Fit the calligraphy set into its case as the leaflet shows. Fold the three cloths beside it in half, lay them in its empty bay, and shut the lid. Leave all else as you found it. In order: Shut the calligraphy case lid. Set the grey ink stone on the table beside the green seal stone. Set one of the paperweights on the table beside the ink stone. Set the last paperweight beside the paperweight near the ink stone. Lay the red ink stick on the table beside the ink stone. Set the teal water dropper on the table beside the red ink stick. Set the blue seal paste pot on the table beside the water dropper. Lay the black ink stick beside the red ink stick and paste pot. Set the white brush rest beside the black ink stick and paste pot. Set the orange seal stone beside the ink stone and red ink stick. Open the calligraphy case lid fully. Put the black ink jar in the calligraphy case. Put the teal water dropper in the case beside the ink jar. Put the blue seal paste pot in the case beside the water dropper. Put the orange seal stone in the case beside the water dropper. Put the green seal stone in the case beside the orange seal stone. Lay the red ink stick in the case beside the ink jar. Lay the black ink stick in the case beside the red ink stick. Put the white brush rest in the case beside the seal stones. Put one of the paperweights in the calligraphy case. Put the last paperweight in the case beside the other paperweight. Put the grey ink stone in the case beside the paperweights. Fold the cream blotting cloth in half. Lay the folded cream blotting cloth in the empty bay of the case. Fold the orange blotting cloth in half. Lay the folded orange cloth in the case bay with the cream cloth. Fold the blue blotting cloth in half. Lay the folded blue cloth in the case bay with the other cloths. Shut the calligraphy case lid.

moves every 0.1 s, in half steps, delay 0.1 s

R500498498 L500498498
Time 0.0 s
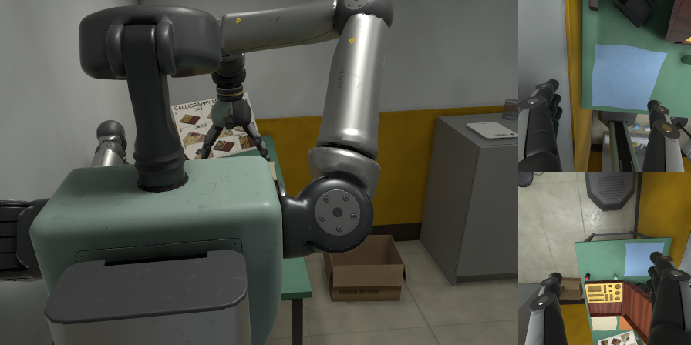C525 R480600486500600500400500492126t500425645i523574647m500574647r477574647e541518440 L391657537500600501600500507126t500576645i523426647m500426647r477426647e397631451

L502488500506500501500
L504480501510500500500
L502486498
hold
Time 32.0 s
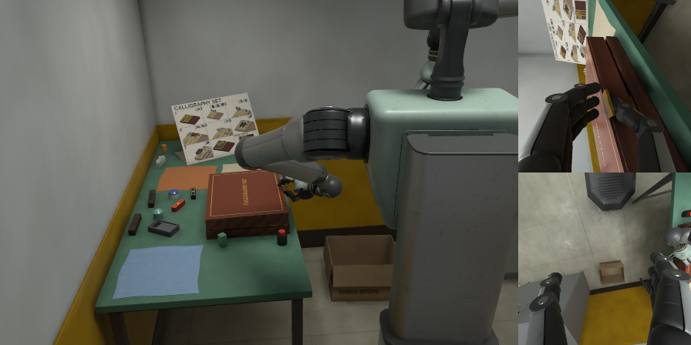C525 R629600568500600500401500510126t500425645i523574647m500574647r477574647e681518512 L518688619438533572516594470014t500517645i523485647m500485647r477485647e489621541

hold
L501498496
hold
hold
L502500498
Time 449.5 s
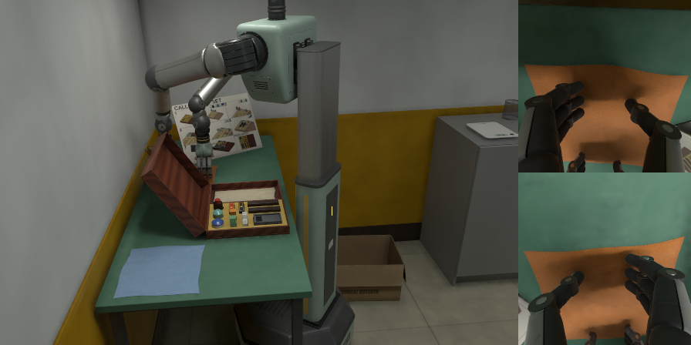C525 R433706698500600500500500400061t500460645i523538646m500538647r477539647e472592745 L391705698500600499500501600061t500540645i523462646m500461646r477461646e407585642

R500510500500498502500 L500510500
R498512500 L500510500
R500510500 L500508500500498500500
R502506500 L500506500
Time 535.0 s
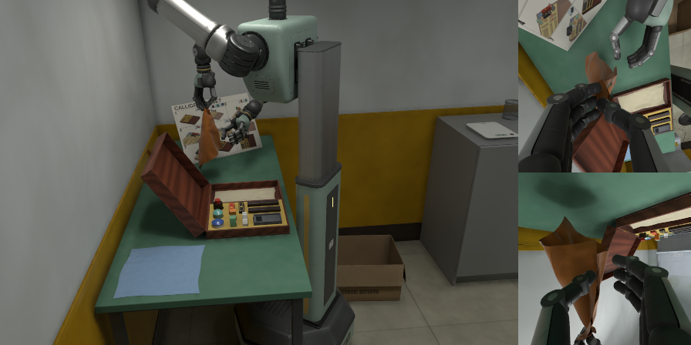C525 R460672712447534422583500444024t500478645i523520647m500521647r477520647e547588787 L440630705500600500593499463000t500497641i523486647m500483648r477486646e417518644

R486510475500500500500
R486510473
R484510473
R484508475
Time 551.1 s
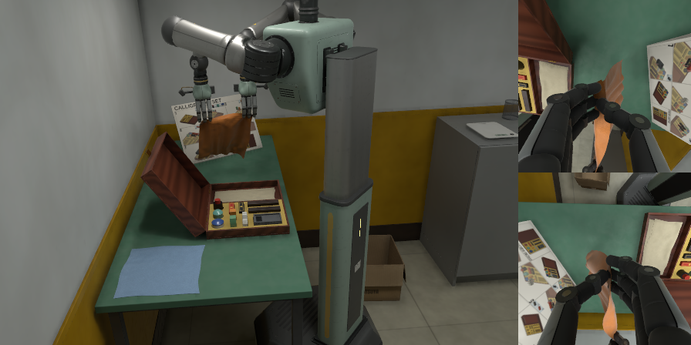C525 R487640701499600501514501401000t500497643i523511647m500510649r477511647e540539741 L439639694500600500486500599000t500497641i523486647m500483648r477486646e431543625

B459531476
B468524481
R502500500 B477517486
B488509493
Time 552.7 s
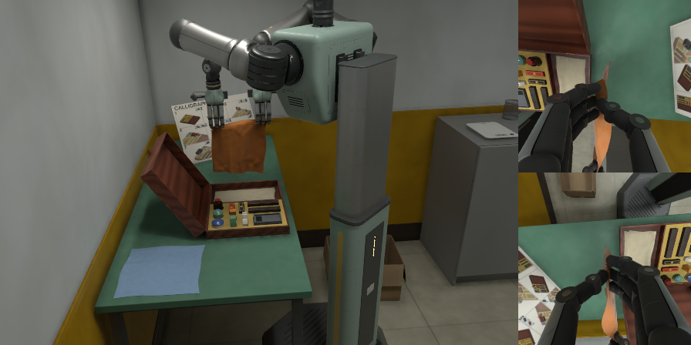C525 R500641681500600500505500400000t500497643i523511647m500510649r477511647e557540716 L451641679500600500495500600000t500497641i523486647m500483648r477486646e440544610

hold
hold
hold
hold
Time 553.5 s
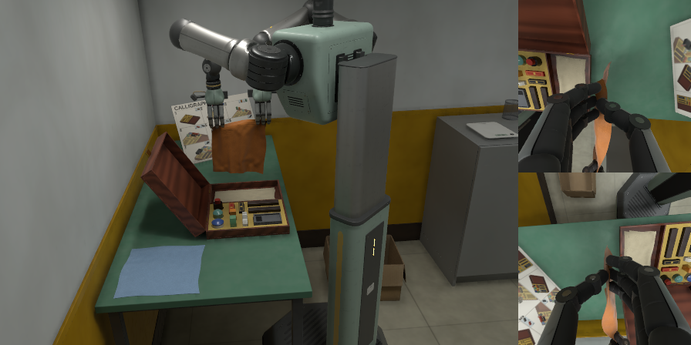C525 R500641681500600500505500400000t500497643i523511647m500510649r477511647e557539716 L451641678500600500495500600000t500497641i523486647m500483648r477486646e440544610

hold
hold
hold
hold
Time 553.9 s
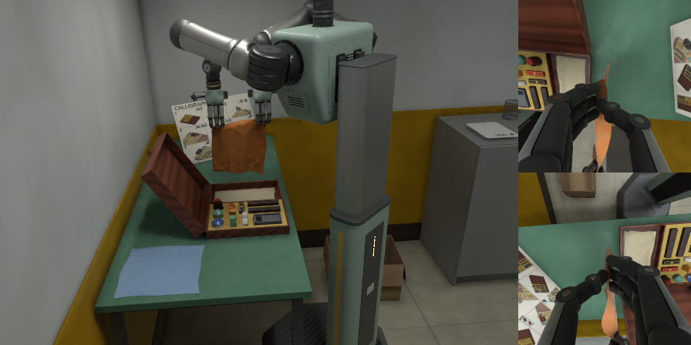C525 R500641681500600500505500400000t500497643i523511647m500510649r477511647e557539716 L451641678500600500495500600000t500497641i523486647m500483648r477486646e440544610

hold
hold
hold
hold
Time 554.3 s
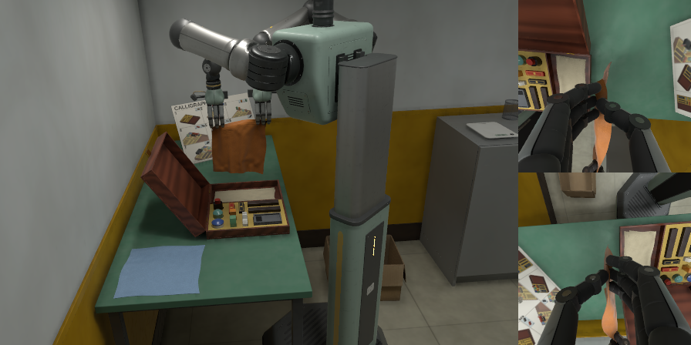C525 R500641681500600500505500400000t500497643i523511647m500510649r477511647e557539716 L451641678500600500495500600000t500497641i523486647m500483648r477486646e440544610

hold
hold
R504502499 L502502498
R506508501 L504508501
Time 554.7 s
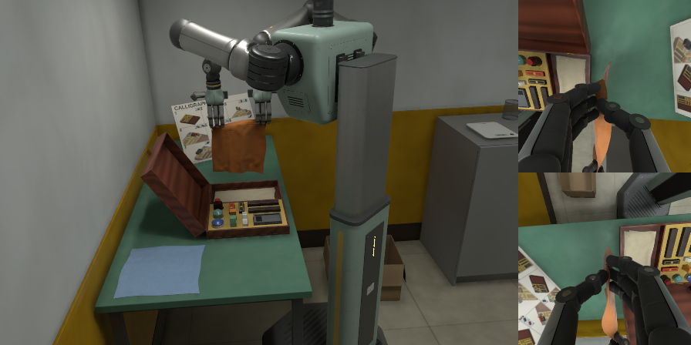C525 R500641681500600500505500400000t500497643i523511647m500510649r477511647e557540716 L452641678500600500495500600000t500497641i523486647m500483648r477486646e440544610

R510514504 L506516503
R511520506 L507522505
R512524504 L507526505
R512524500 L506528503
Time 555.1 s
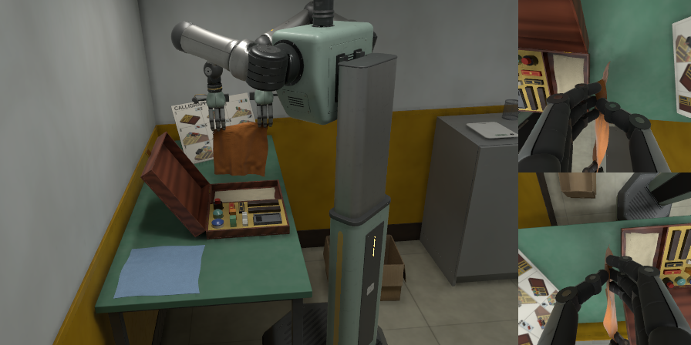C525 R502645683500600500505500400000t500497643i523511647m500510649r477511647e558542717 L453645680500600500495500600000t500497641i523486647m500483648r477486646e440546611

R509524493 L506528499
R508522485 L505528493
R506520479 L503522484
R503516472 L500520476
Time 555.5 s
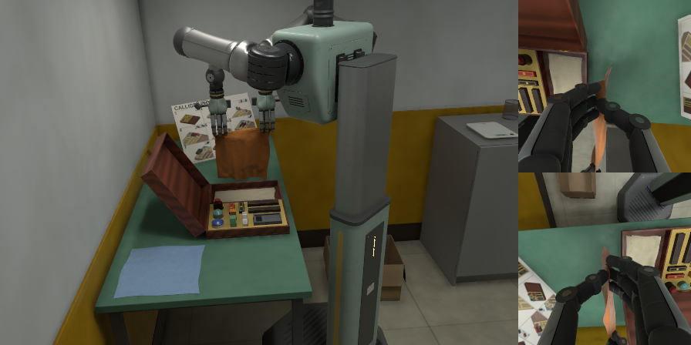C525 R504651681500600500505500400000t500497643i523511647m500510649r477511647e558545717 L454651680500600500495500600000t500497641i523486647m500483648r477485646e441550613

R501514468 L501518470
R502514466 L501516468
R503514468 L501514470
R503514470 L503514470500502500500
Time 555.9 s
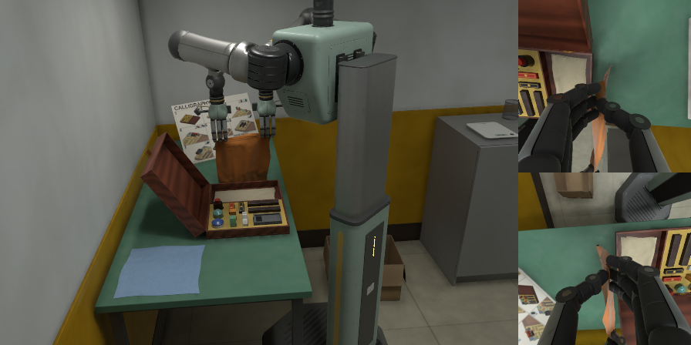C525 R504655674500600500505500400000t500497643i523511647m500510649r477511647e552549716 L454656673500600500495500600000t500497641i523486647m500483648r477485647e437552609

R503516470 L503518470
R503518470 L503518472
R503520470 L501520472
R503520470e479512493 L501520470
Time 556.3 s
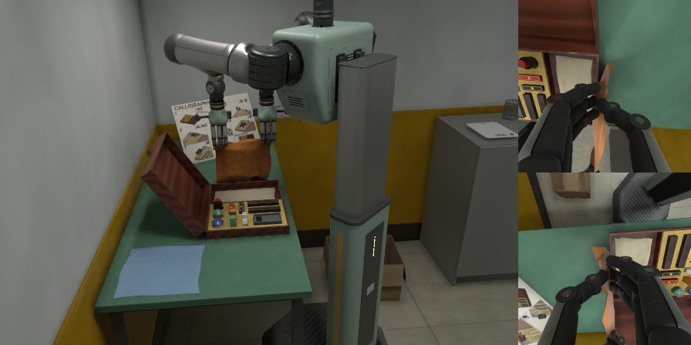C525 R504658669500600500505500400000t500497643i523511647m500510649r477511647e549551715 L454659668500600500495500600000t500497641i523486647m500483648r477485647e434554606

R503520472e477512490 L503520472
R503518472 L503518472
R503520472 L503520472
R504520472 L503520472
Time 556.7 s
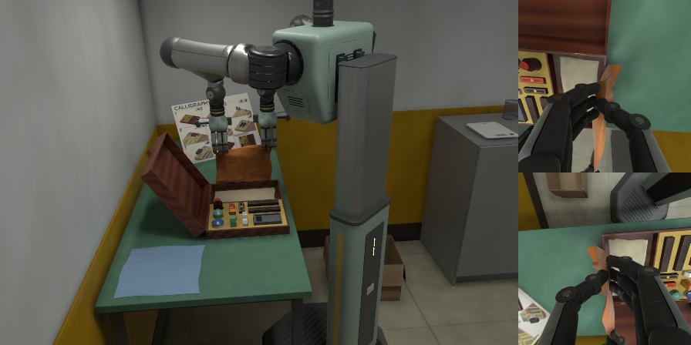C525 R504664662500600500505500400000t500497643i523511647m500510649r477511647e543555712 L455665662500600500495500600000t500497641i523486647m500483648r477485647e431557602

R503520472 L503520470
R503518470 L501516470
R503514468 L501514470
R503512468 L503512470
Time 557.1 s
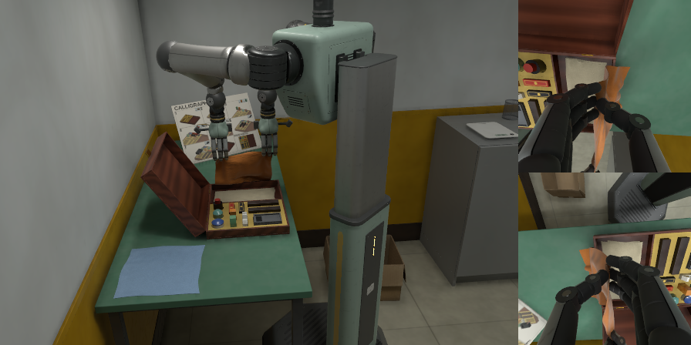C525 R505667657500600500505500400000t500497643i523511647m500510649r477511647e539559710 L455668656500600500495500600000t500497641i523486647m500483648r477485647e429559599

R503512468 L503512468
R503512468 L503512466
R503510468 L502510466
R503508466 L502508466
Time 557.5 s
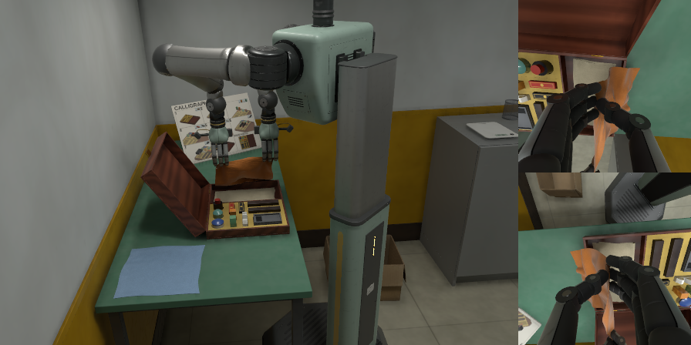C525 R505670650500600500505500400000t500497643i523511647m500510649r477511647e534562707 L455671650500600500495500600000t500497641i523486647m500483648r477485647e427560595

R503506466 L503506466
R503506466 L503506466
R506504464 L503504466
R506504464 L503502466e491494482
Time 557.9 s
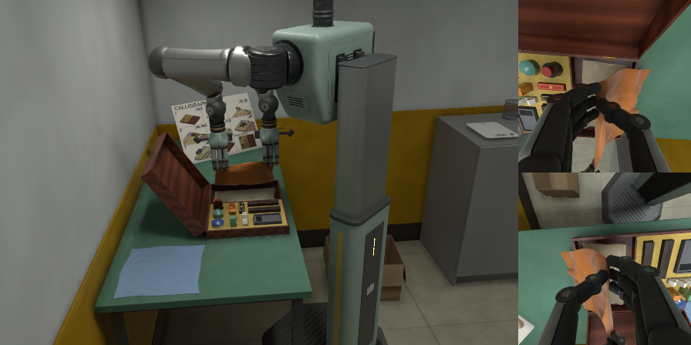C525 R505672643500600500505500400000t500497643i523511647m500510649r477511647e529565703 L455673642500600500495500600000t500497641i523486647m500483648r477485647e424561590

R503504466 L503502466
R503502466 L502502466
R503502466e479506480 L503502466
R503502466e478504476 L503502466
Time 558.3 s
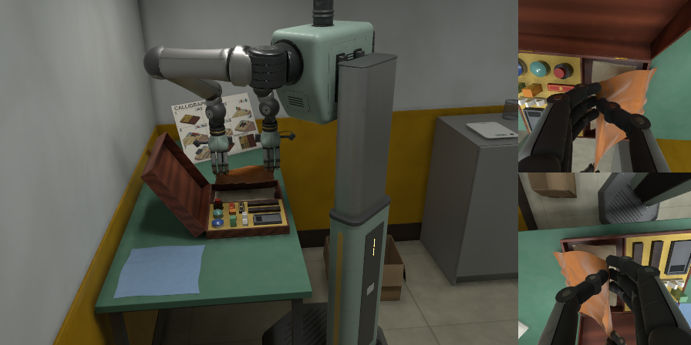C525 R506673636500600500505500400000t500497643i523511647m500510649r477511647e524568698 L456674635500600500495500600000t500497641i523486647m500483648r477485647e422560585

R504502472 L503502472
R503500480 L503500480
R504500488 L504500490
hold
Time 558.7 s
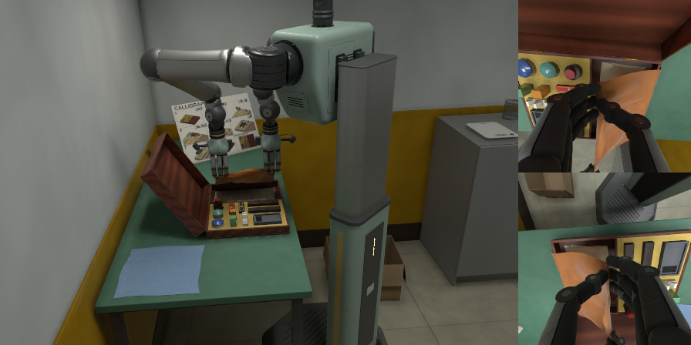C525 R506674630500600500505500400000t500497643i523511647m500510649r477511647e519569693 L456675630500600500495500600000t500497641i523486647m500483648r477485647e421561581

L502498500
hold
hold
hold
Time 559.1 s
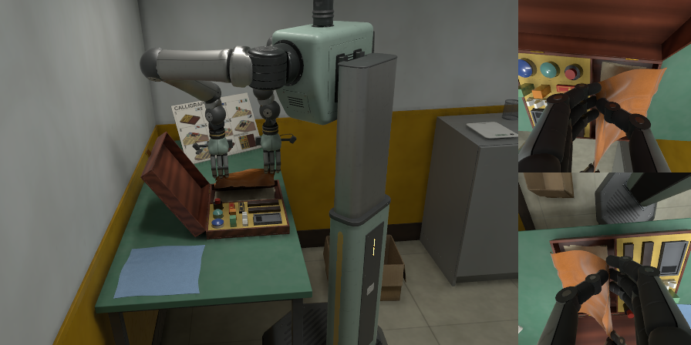C525 R506674630500600500505500400000t500497643i523511647m500510649r477511647e519569693 L456675630500600500495500600000t500497641i523486647m500483648r477485647e420561581

R504498501 L502498500
R506498501 L504498503
hold
hold
hold
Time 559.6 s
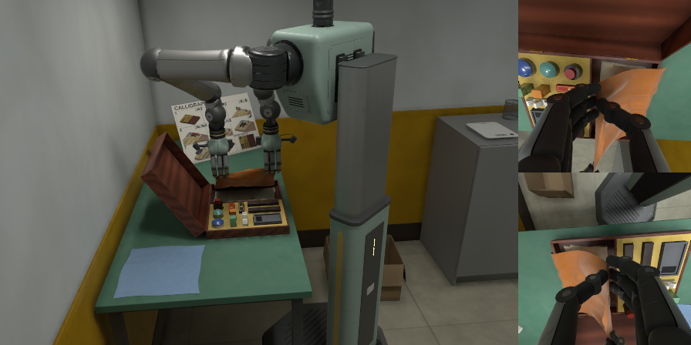C525 R506673630500600500505500400000t500497643i523511647m500510649r477511647e519569693 L456675630500600500495500600000t500497641i523486647m500483648r477485647e421561581

hold
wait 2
R503500496 L503498496
R503500494 L503498494
R503500492 L502500490
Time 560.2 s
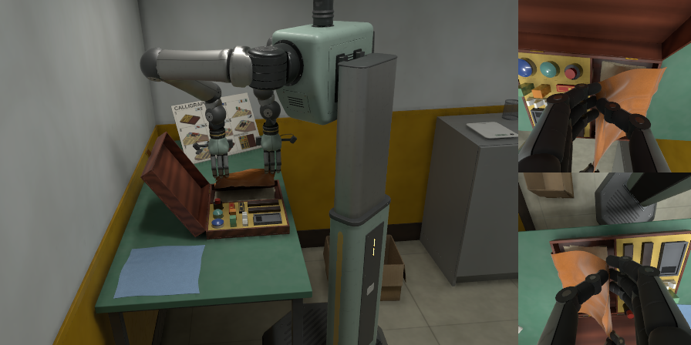C525 R506674630500600500505500400000t500497643i523511647m500510649r477511647e519569693 L456675629500600500495500600000t500497641i523486647m500483648r477485647e420561581

R504500490 L502500488
R504500488 L504500488
R506502489 L504500488
R506502489 L504502488
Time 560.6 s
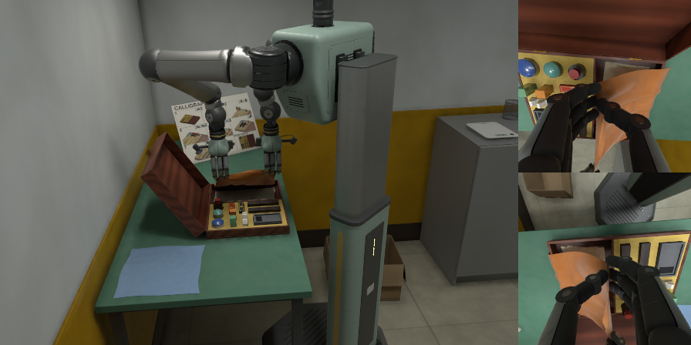C525 R507674628500600500505500400000t500497643i523511647m500510649r477511647e518570691 L456675627500600500495500600000t500497641i523486647m500483648r477485647e420561579

R506500491 L504502488
R504500490 L504500488
R504502490 L504500488
R504502490 L502500488
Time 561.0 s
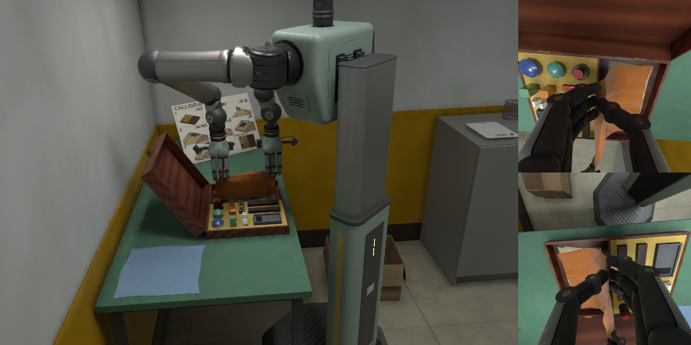C525 R507675626500600500505500400000t500497643i523511647m500510649r477511647e517571689 L457675625500600500495500600000t500497641i523486647m500483648r477485647e419562577

R504500490 L504500490
L503500494
R504498499
hold
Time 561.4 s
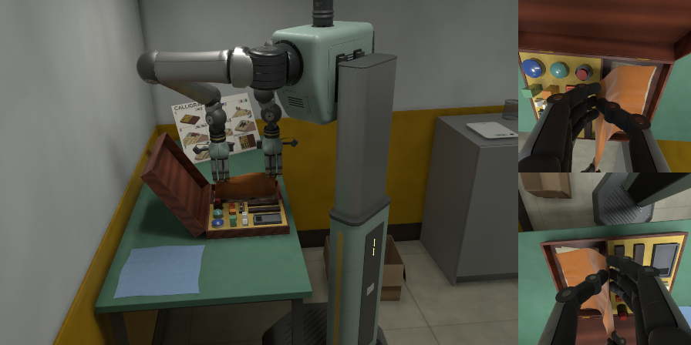C525 R507675624500600500505500400000t500497643i523511647m500510649r477511647e516571688 L457676623500600500495500600000t500497641i523486647m500483648r477485647e419562576

hold
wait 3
R504502503 L502502502
R503508507 L501506504
R502512511 L501510508
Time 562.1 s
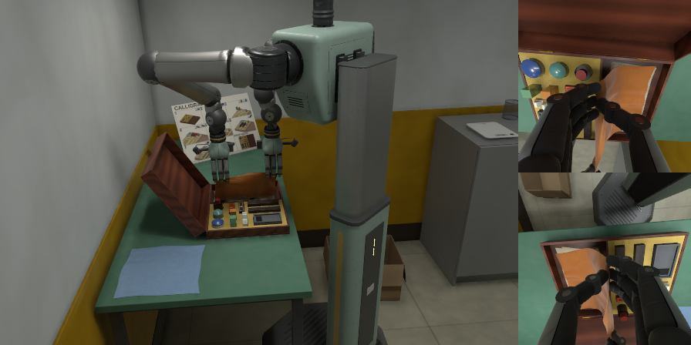C525 R507676625500600500505500400000t500497643i523511647m500510649r477511647e516572689 L457677624500600500495500600000t500497641i523486647m500483648r477485647e419562577

R502514512 L502512511
R502516514498500500500 L502514512
R501516516 L500514514498500502500
R501516518496500501500 L499514516
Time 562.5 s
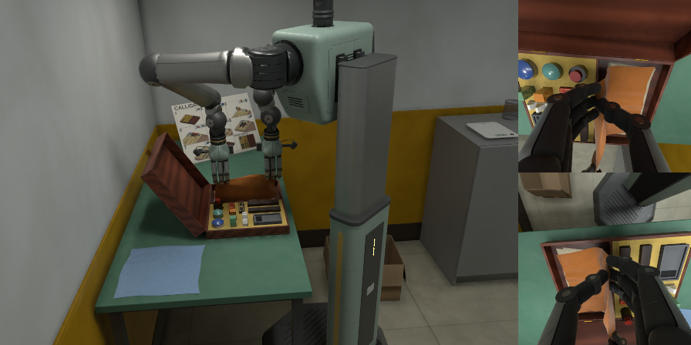C525 R507679628500600499505499400000t500497643i523511647m500510649r477511647e519574691 L456680626500600499495501600000t500497641i523486647m500483648r477485647e420565580

R501516518496500501500 L501514516496500499500
R501514520496500499500 L501514516496500499500
R499514518496500499500 L499514516496500501500
R499514518496502501500 L499512516496500501500
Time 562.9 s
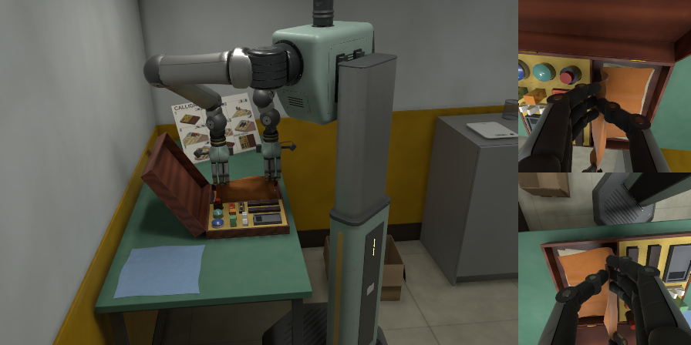C525 R506682632501600497505497400000t500497643i523511647m500510649r477511647e522575695 L456683630500600497495503600000t500497641i523486647m500483648r477485647e422566584

R501516518496500501500 L501512518
R501516520496500501500 L501514518496500499500
R499514520494500499500 L499514516496500499500
R499514520494500499500 L499512516496500501500
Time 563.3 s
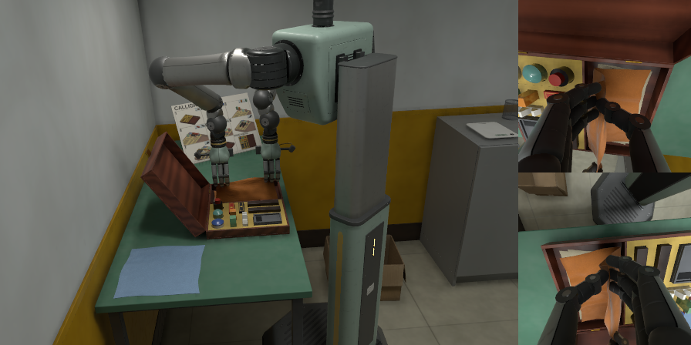C525 R506686636500600493505493400000t500497643i523511647m500510649r477511647e527577699 L456686634501600493495507600000t500497641i523486647m500483648r477485647e424569589

R499514518496500501500 L499512516496500501500
R501514518496500501500 L499514516494500501500
R499514520494500499500 L499514516494500499500
R499514520494500499500e518502513 L499512516494500499500
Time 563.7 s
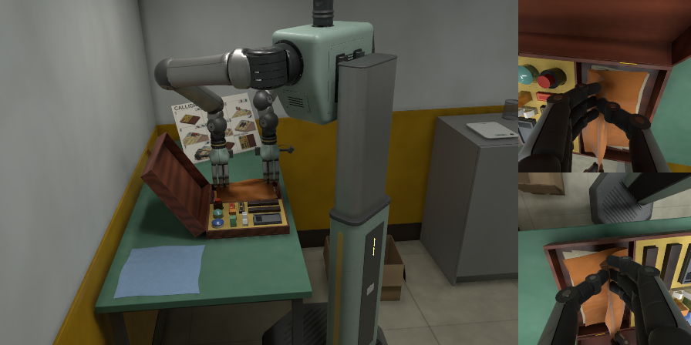C525 R505690641501599489505489401000t500497643i523511647m500510649r477511647e533579704 L455690638501599489495511599000t500497641i523486647m500483648r477485647e428572595

R499514520494500501500e518500513 L497512518496500501500
R501512518494500501500 L499512516496500501500
R501512518494500501500 L500514514494500499500
R499514518494500499500 L499514516494500501500
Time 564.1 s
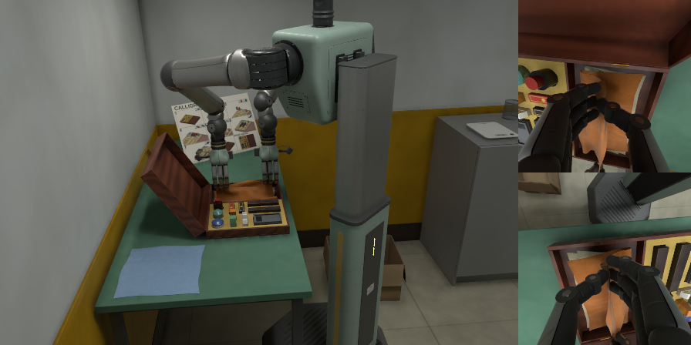C525 R505693645501599485505485401000t500497643i523511647m500510649r477511647e536579706 L454693641501599485495515599000t500497641i523486647m500483648r477485647e430574599

R499516520496500499500 L499512518494500501500
R499514518494500501500 L497512518
R499514518494500501500 L499512516496500499500
R499514520496500499500 L499512516494500501500
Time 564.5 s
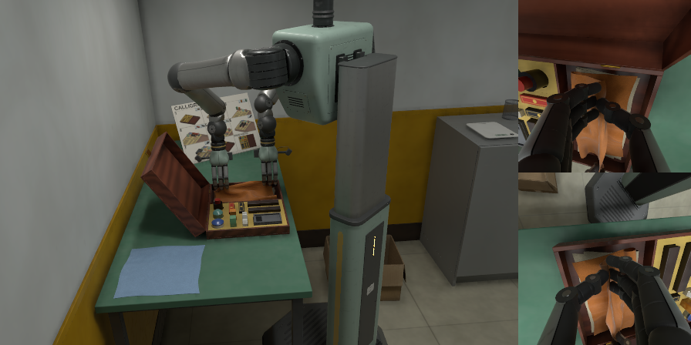C525 R504696649501598480505480402000t500497643i523511647m500510649r477511647e540580708 L454696645501598481495519598000t500497641i523486647m500483648r477485647e435577605

R501512518496500499500 L499512516494500501500
R501512520496500499500 L499512516496500499500
R499512518496500501500 L499512516496500499500
R500510514496500501500 L500508514
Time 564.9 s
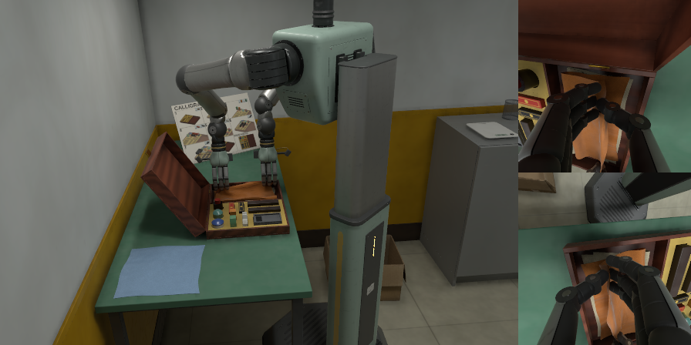C525 R504699654501597477505477403000t500497643i523511647m500510649r477511647e543581710 L453699649501597477495523597000t500497641i523486647m500483648r477485647e440580610

R502506511 L500504510
R501502506 L502502502
hold
hold
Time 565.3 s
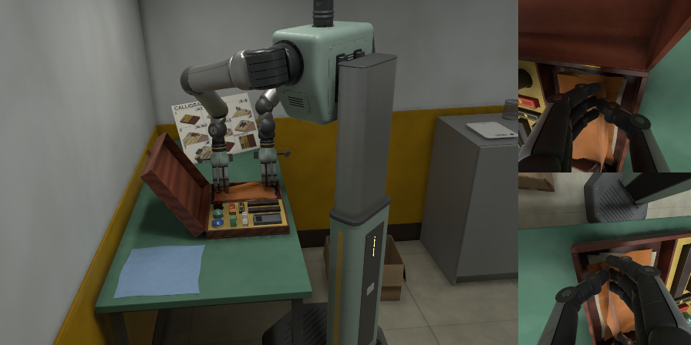C525 R504701656501597476505476403000t500497643i523511647m500510649r477511647e545582711 L454700651501597476495524597000t500497641i523486647m500483648r477485647e443582613

L500498498
R500498498
hold
R500498498
R498498498
hold
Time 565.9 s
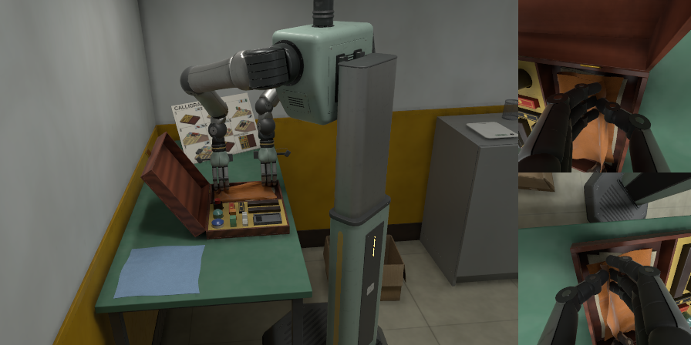C525 R503701656501597476505476403000t500497643i523511647m500510649r477511647e545582711 L454700651501597476495524597000t500497641i523486647m500483648r477485647e443582613

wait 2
Rt500490502i500499500m500500497r500499500 Lt500520505i500502500m500506498r500503500
Rt500484502i500502500m500504496r500502500 Lt500528505i500499500m500503498r500499500
Rt500478502i500506500m500507496r500506500 Lt500534504i500495500m500499497r500495500
Rt500481501i500508500m500510498r500508500 Lt500520502m500495499
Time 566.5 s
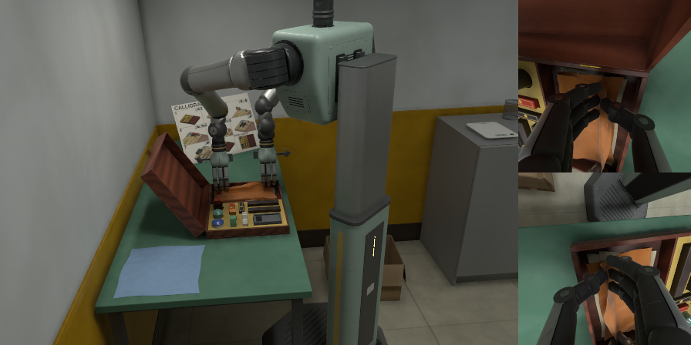C525 R503701656501597476505476403005t500488645i523512647m500511646r477512647e545582711 L453700651501597476495524597009t500513645i523486647m500487647r477486647e443582613

Rt500492500m500507501 Lt500505500m500495500
Rt500499499m500503501 Lt500496500m500497501
Rt500503500
R500496498t500502500 L500498498
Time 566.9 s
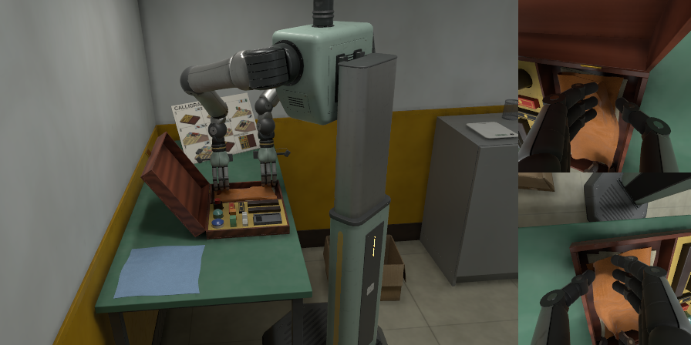C525 R503701656501597476505476403025t500477645i523519647m500519646r477519647e545582711 L453700651501597476495524597025t500525645i523481647m500482646r477481647e443582613

L500496498
R500494498 L500494498
R502492498 L500492498
R502490500502500498500 L502490500502500500500
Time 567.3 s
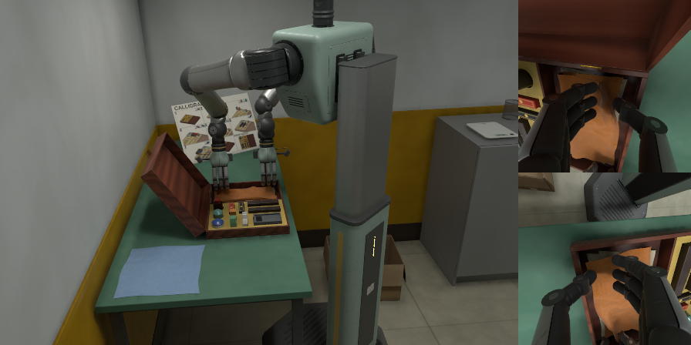C525 R503700656501597476505476403022t500479645i523519647m500519646r477519647e545581711 L453699651501597476495524597022t500521645i523481647m500481647r477481647e443581613

R501490504504500499500 L502488502504500501500
R501486506506500501500 L501484506504500501500
R501480508506500501500 L500480510506500501500
R500474512508500501500 L500476512508500499500
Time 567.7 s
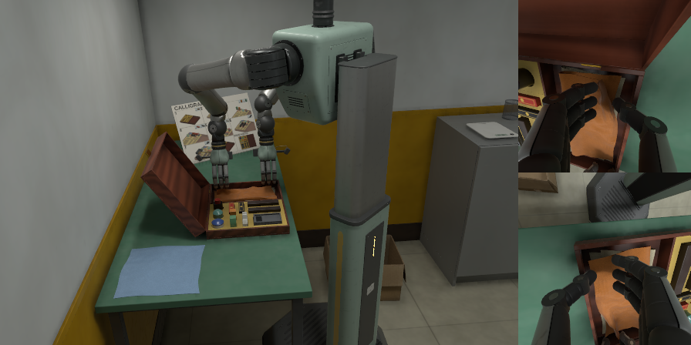C525 R503698657501598478505478403022t500479645i523519647m500519646r477519647e544580711 L453697652501598478495522597022t500521645i523481647m500481647r477481647e442580612

R500470512510500500500 L500470510510500500500
R501464508512500500500e486468498 L501462508512500500500e480470489
R501456506514500500500e481462495 L501456504514500500500
R502450500514500500500 L500450500514500500500
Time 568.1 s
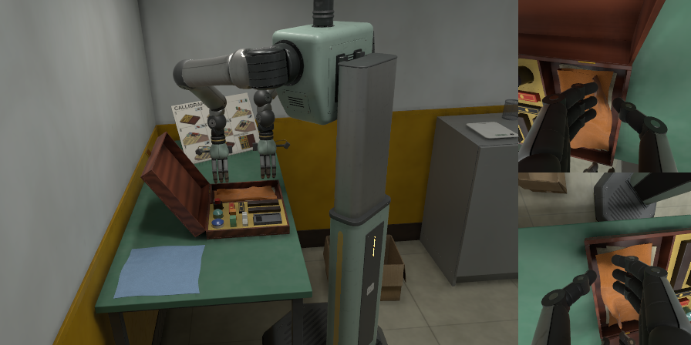C525 R503692660500599485505485401022t500479645i523519647m500519646r477519647e543574712 L453691655501599485495515599022t500521645i523481647m500481647r477481647e438574609

R501450494514500500500 L501448494514500500500
R502452490514500500500 L501452492514500500500
R502460490512500500500 L502462488510500500500
R502470490508500499500 L502470488506500501500
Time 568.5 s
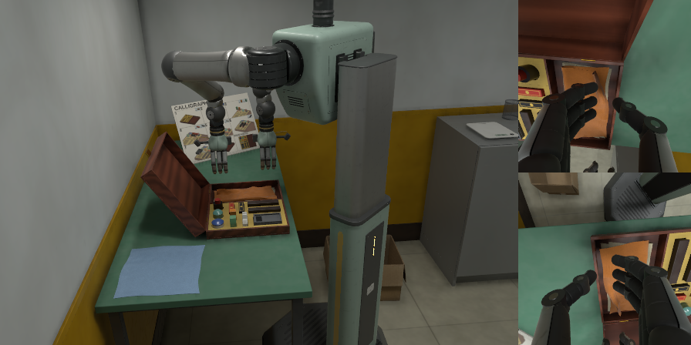C525 R503681660500600496505496400022t500479645i523519647m500519646r477519647e539567710 L453681655500600496495504600022t500521645i523481647m500481647r477481647e431566601

R503484492504500499500 L502482490504500501500
R503492496 L501492496
hold
hold
